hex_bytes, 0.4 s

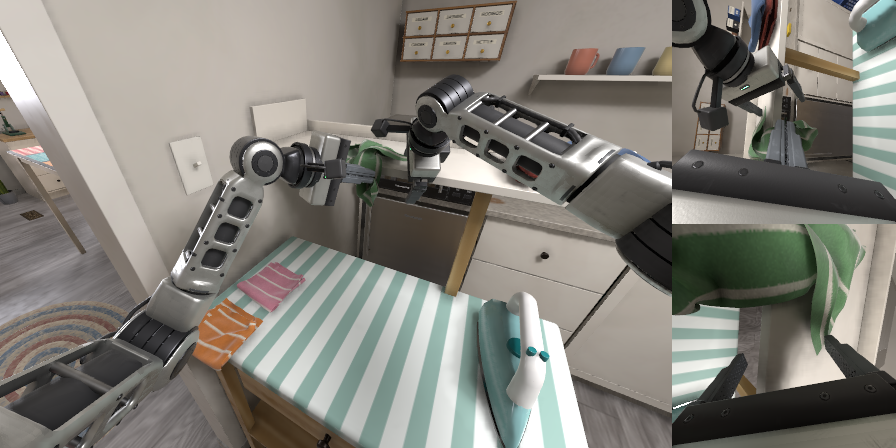R 165 200 534, 5 75 66, 6 -66 75, 108. L 57 170 451, 80 30 51, -25 95 -17, 2. Base. Head 12 32. Camera 1379, 0 52 85, 100 0 0

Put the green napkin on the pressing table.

7FF7EB81B800800800057800800800800800800F70800800800800800
